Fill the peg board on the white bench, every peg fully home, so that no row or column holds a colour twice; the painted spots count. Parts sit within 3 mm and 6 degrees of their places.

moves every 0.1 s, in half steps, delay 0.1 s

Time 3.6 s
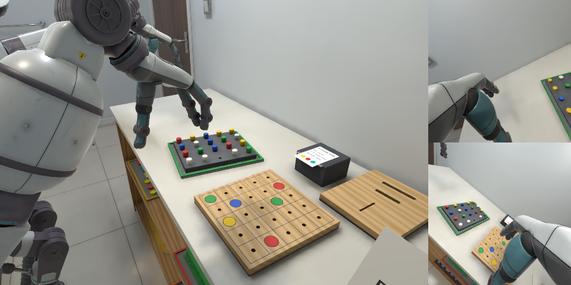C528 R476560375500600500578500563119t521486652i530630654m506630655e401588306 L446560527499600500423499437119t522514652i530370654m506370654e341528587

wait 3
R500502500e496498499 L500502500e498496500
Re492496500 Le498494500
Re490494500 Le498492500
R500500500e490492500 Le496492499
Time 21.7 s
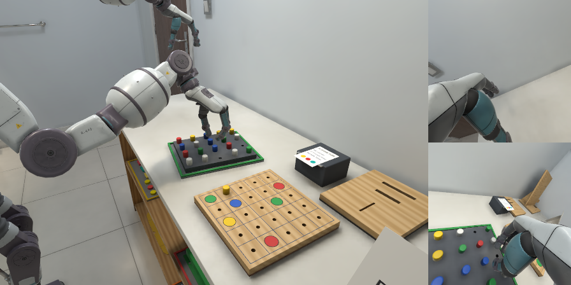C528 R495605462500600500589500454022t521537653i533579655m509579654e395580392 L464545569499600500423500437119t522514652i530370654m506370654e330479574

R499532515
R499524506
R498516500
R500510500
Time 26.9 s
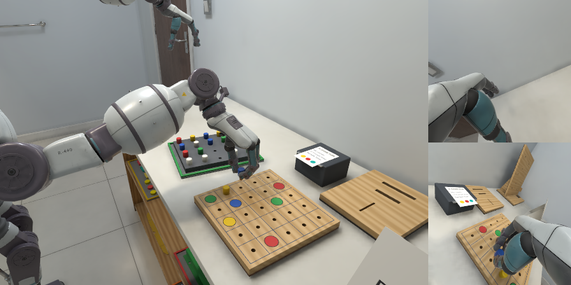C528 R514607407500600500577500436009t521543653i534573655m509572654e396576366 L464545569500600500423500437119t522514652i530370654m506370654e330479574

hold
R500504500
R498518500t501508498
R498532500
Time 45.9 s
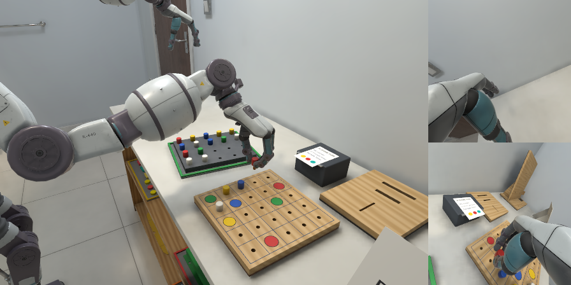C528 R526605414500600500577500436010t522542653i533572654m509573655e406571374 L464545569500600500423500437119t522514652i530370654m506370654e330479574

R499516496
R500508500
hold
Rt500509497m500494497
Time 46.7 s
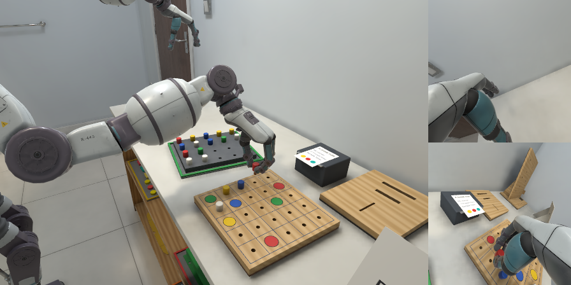C528 R526607413500600500577500436010t522543652i533572654m509573654e405572374 L464545569500600500423500437119t522514652i530370654m506370654e330479574

R499532504t500513496
R498536502
R500528500
R500518500t500515495i499494498m500491496
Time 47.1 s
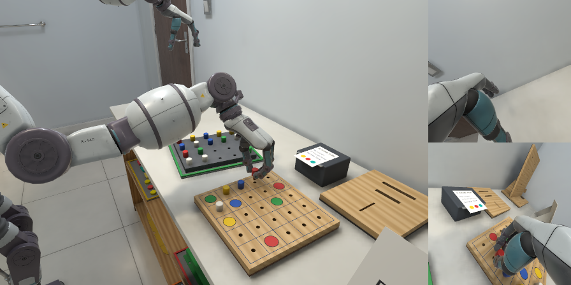C528 R525613413500600500577500436009t522543652i533572654m508573654e404573375 L464545569500600500423500437119t522514652i530370654m506370654e330479574

R500514500
hold
R500504500502502500500
hold
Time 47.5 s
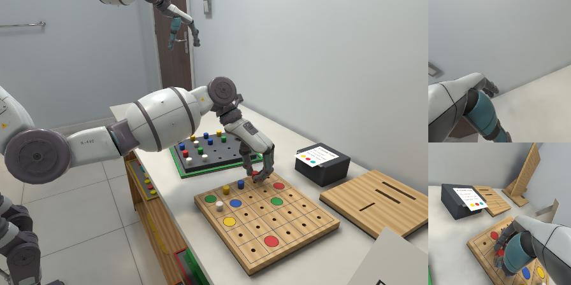C528 R525615413500600500577500436009t522543652i533572654m509573654e404573375 L464545569500600500423500437119t522514652i530370654m506370654e330479574

R500502502500500500500
Rt500517495i499493498m500490496
R500508502
R500522500
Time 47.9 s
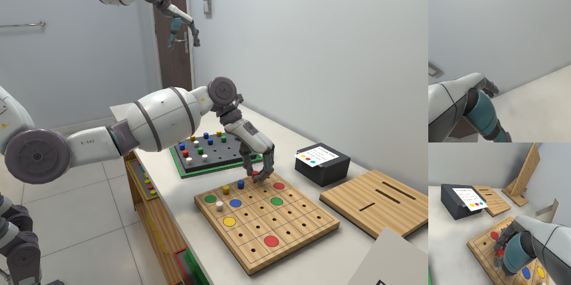C528 R526615413500600500577500436009t522543652i534572654m509573654e404573375 L464545568500600500423500437119t522514652i530370654m506370654e330479574

R500526502t500515495m499490496
R500516502t500513495i499494498m499491496
R500502502t499512496i499495498m500492496
Rt500511496
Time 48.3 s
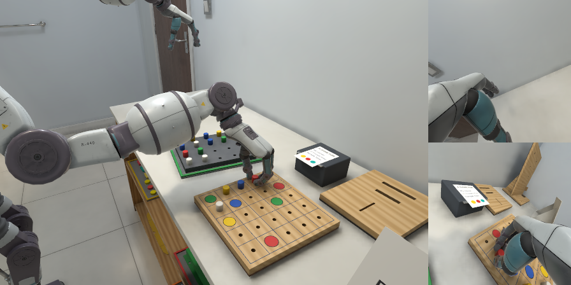C528 R525618413500600500577500436009t521543652i534572654m509573654e403574376 L464545568500600500423500437119t522514652i530370654m506370654e330479574

hold
Rt500513496m499491496
R500504502t500515495i499494498m499490496
R500506502t501516495
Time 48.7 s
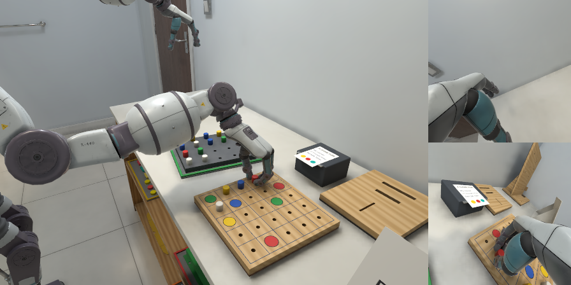C528 R526618413500600500577500436009t521543652i534572653m509573654e403574376 L464545568500600500423500437119t522514652i530370654m506370654e330479574

Ri498494498m499489496
hold
hold
hold
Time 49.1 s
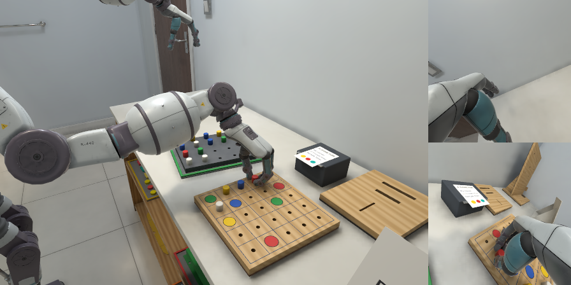C528 R526618413500600500577500436009t521543652i533572654m508573654e403574376 L464545569500600500423500437119t522514652i530370654m506370654e330479574

Rt501508498i500497499m500495498
Rt501500500i501500500m501500500
Rt500499500i500501500m500501500
hold
Rt500499500i499501500m500501500
Rt500498500i500501500m500502500
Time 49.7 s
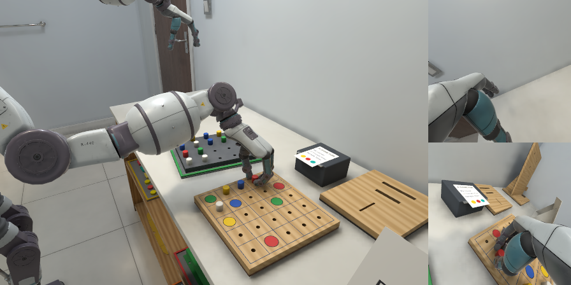C528 R526618414500600500577500436012t521542652i533574654m508574654e403574376 L464545568500600500423500437119t522514652i530370654m506370654e330479574

Rt500496500i500503500m500503500
R500506500i500503500m500503500
Rt500496500i500503500m500503500
Rm500503501
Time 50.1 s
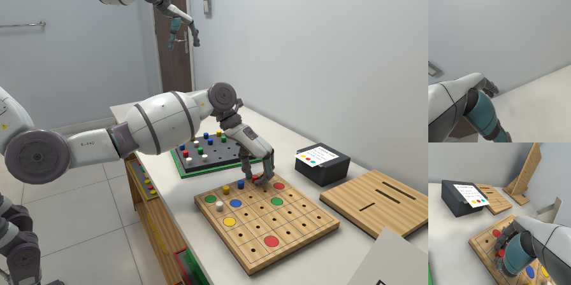C528 R526618414500600500577500436016t521540652i533575653m508577654e403574376 L464545569500600500423500437119t522514652i530370654m506370654e330479574

R500496500t500496501i500502500m500502501
R500482500t500496502i501505501m501503501
R500460502t501499501i500502501m501500500
R499440506t501505499i500499500m500497499e513488493
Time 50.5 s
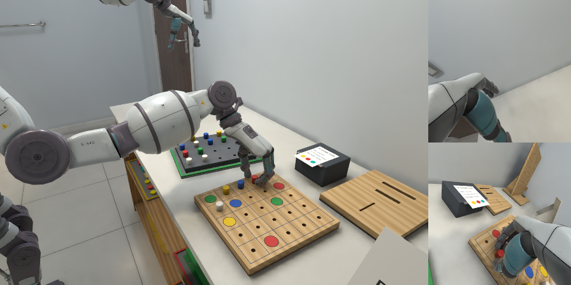C528 R526615414500600500577500436023t521536653i534579654m509579654e403573376 L464545569500600500423500437119t522514652i530370654m506370654e330479574

R497432525t500501500i500500501m501500500
R494436550500496500500m500501500
R490450582500494502500t500498501
R488470602500492502500
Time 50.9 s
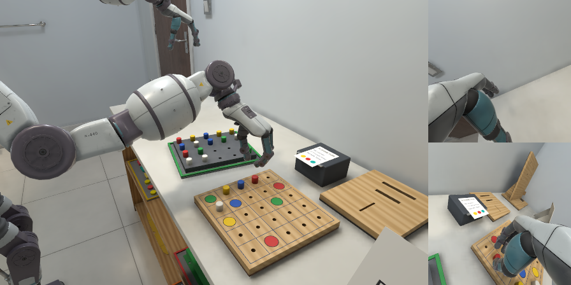C528 R524602423500600501578500438022t521537653i534580655m509579654e407571380 L464545568500600500423500437119t522514652i530370654m506370654e330479574

R487488617498490500500
R488496619498488500500
R486498619500488500500e510492567
R486498619502490500500e510490567
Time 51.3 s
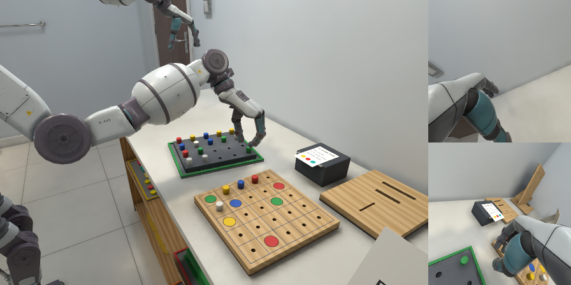C528 R522601447500600500583500444022t521537653i534580655m509579654e409570394 L464545569499600500423500437119t522514652i530370654m506370654e330479574

R486500619502490500500
R486502619500488500500
R487504615500488500500
R487510607500490500500
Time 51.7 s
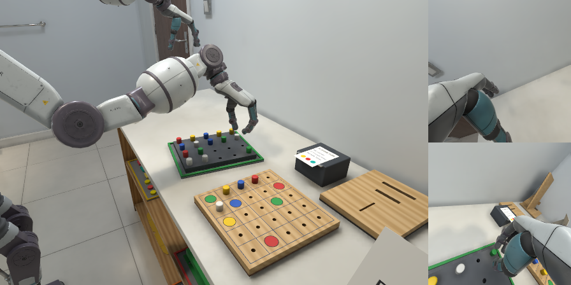C528 R519601471500600500587500450022t521537653i534580655m509579654e410568409 L464545569500600500423500437119t522514652i530370654m506370654e330479574

R489522586502490500500
R493534563502492500500
R496540538
R498536519
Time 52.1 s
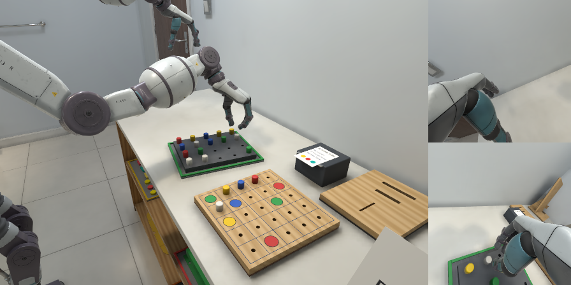C528 R517607485499600500589501455022t521537653i534580655m509579654e409566418 L464545569500600500423500437119t522514652i530370654m506370654e330479574

R499526504
R500518500
R500510500
hold
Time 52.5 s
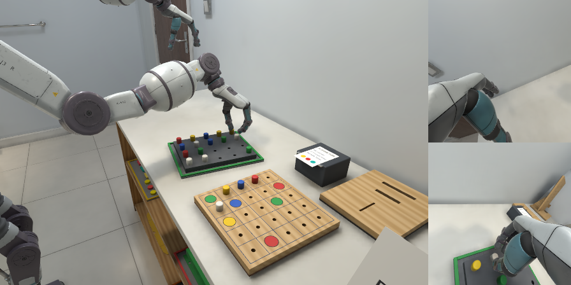C528 R517611486500600501589501455022t521537653i534580655m509579654e409567419 L464545569500600500423500437119t522514652i530370654m506370654e330479574

hold
hold
R500518502
R502534502
R500538502
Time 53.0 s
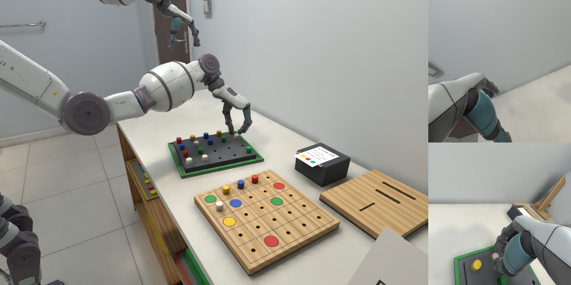C528 R517613486500600501589501455022t521537653i534580655m509579654e408567419 L464545569500600500423500437119t522514652i530370654m506370654e330479574

R500526500
R500516500e501500494
R500510500
hold
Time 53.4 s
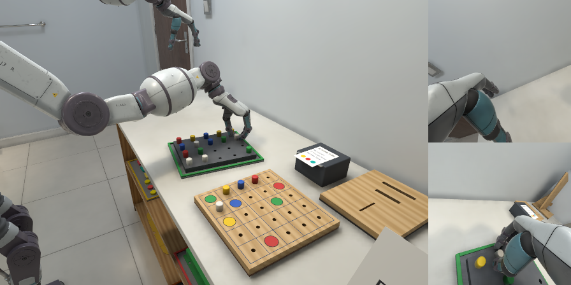C528 R517618486500600500589500455022t521537653i534580655m509579654e408567419 L464545569500600500423500437119t522514652i530370654m506370654e330479574

hold
R500502500
hold
hold
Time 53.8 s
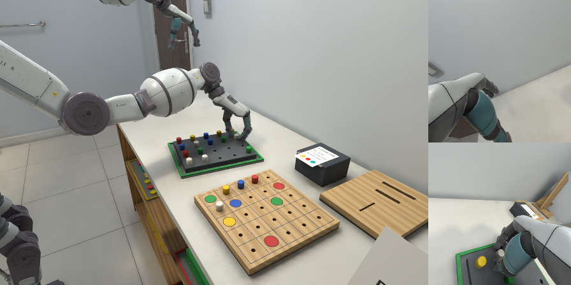C528 R517619486500600501589500455022t521537653i534580655m509579654e408567419 L464545569500600500423500437119t522514652i530370654m506370654e330479574

Rt500504500i500495500m500497501
Rt500506500i500493500m500496501
Rm500495500
Rt500503499i500497499m500498499
Rt501507498i499496498m500496498
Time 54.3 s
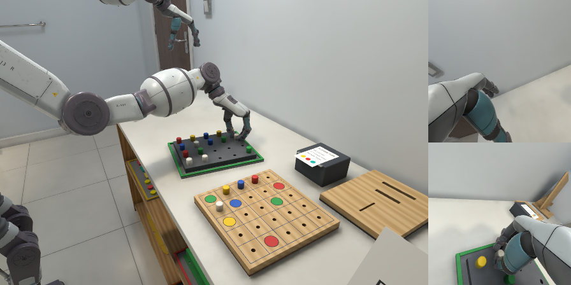C528 R517618486500600501589500455013t521541654i534573655m509575655e408567419 L464545569500600500423500437119t522514652i530370654m506370654e330479574

Rt501510497i499495498m500495498
R500494500t501510497m500495498
R500482500
R500466500
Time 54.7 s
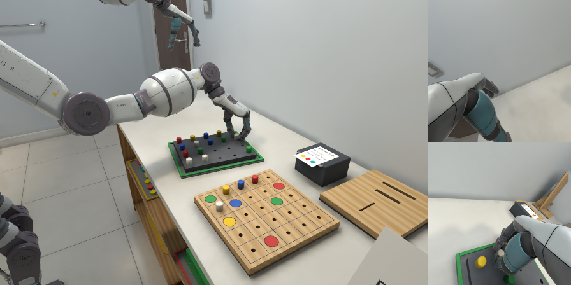C528 R517618486500600501589501455010t522543653i533572654m509575654e408567419 L464545569500600500423500437119t522514652i530370654m506370654e330479574

R500454500
R502444489
R506436472500502500500
R515444444500506500500
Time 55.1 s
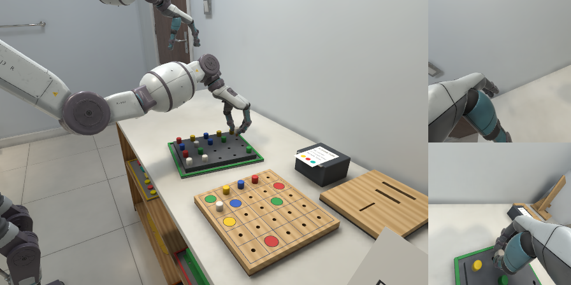C528 R518608485500600501589500455010t522543653i533572654m509575654e410566417 L464545569500600500423500437119t522514652i530370654m506370654e330479574

R525460415498508500500t500511496i499495498m499494497
R532480395498510502500t500512496i499494498m499493497
R534492387500512502500t500508498i499496499m500495498e513500432
R533500385500512500500t500510497
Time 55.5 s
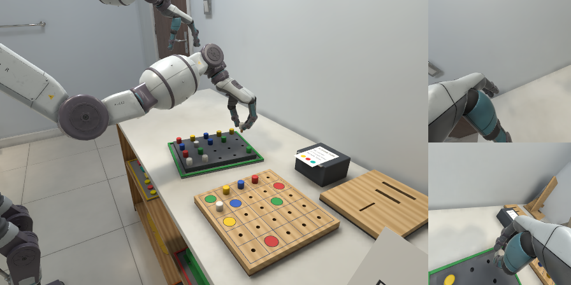C528 R523601467500600500586500449009t522544652i533572654m509575654e412567406 L464545569500600500423500437119t522514652i530370654m506370654e330479574

R533500385500510500500m500494498
R532500387500510500500
R534500387500510500500t500509497
R533502391498512500500
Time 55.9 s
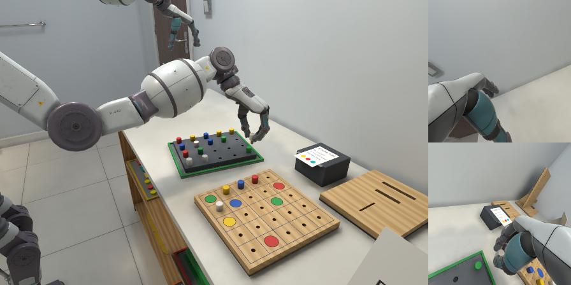C528 R529601444500600501582501443010t522543652i533572654m509575654e413567393 L464545569500600500423500437119t522514652i530370654m506370654e330479574

R530504398498512500500
R525508413500510500500
R520514428500508500500e503494463
R514522450
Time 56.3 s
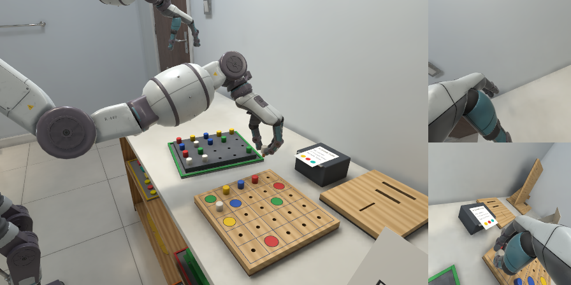C528 R535602425500600501578501437010t522543652i533572654m509575654e414565385 L464545568500600500423500437119t522514652i530370654m506370654e330479574

R508524472
R502522489t500510497
R501516496t500509498m500495498
R500508500
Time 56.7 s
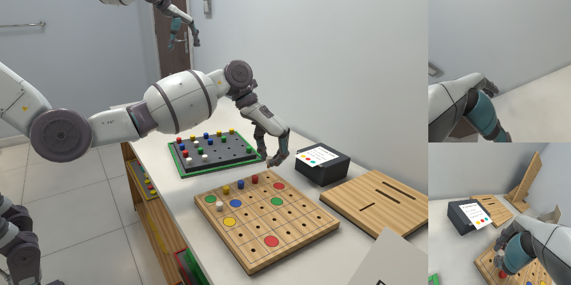C528 R536606419499600501577501436010t522543652i533572654m509575654e414566383 L464545569500600500423500437119t522514652i530370654m506370654e330479574

hold
Ri500497499
Rt500508498
Rt500507498
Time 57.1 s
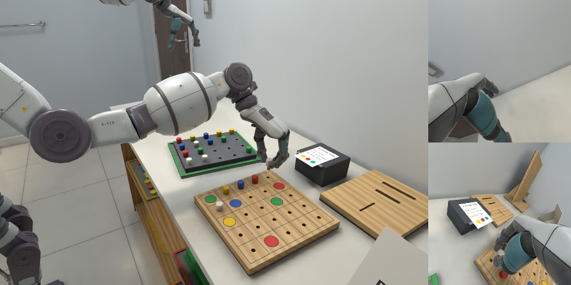C528 R536607419500600500577500436010t522543653i534572654m509575654e414566383 L464545569500600500423500437119t522514652i530370654m506370654e330479574

R500504500i499498499m500496498
R500516500t500506498
R500532500
R500536502t500507498
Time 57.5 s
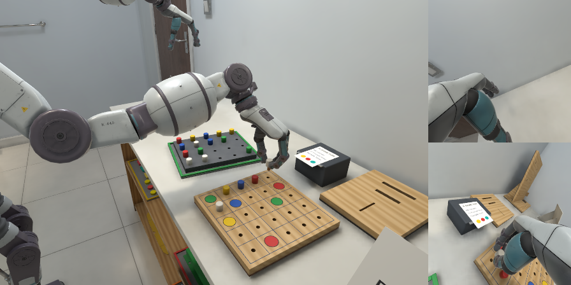C528 R536609419500600500577501436010t522543653i533572654m509575654e413566384 L464545569500600500423500437119t522514652i530370654m506370654e330479574

R500530502t500508498i500497499m499495498
R500518502t500509497m499494498
R500512500
Rt500509497i499496499
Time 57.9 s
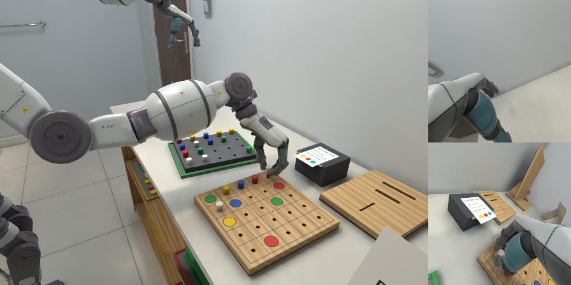C528 R537614420500600500577501436010t522544652i534572654m508575654e413567384 L464545569500600500423500437119t522514652i530370654m506370654e330479574

hold
R500502500t500510497m500493497
hold
hold
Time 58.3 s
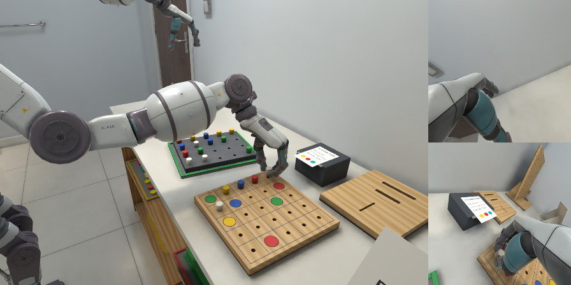C528 R537615419500600500577500436009t522544652i534572654m509575654e412567384 L464545569500600500423500437119t522514652i530370654m506370654e330479574

R500502500
R500506500
hold
hold
